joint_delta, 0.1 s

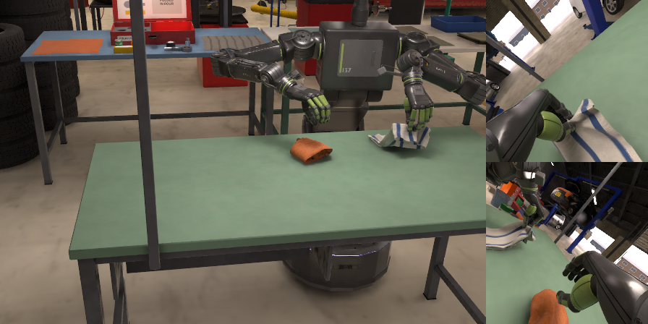R joints 56 74 -55 116 102 -30 -22, 483 -200 924, 33 38 -87, 55 66 50, 30, tips 15 24 124, 21 70 125, 4 69 125, -13 70 122, -28 72 109. L joints 70 32 -62 120 40 -107 76, 477 104 900, 6 0 -100, -99 -14 -6, 0, tips 16 -36 125, 22 -52 126, 3 -51 125, -13 -47 121, -28 -49 109. Torso joints 308. Base. Camera 2077 -471 1529, -90 1 -43, 1 100 1

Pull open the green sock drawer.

Rt500499500m500500500r500500500l500500500 L559507475508546495528500t504460479i497523489m502510494r500500500l500499500 B500500500
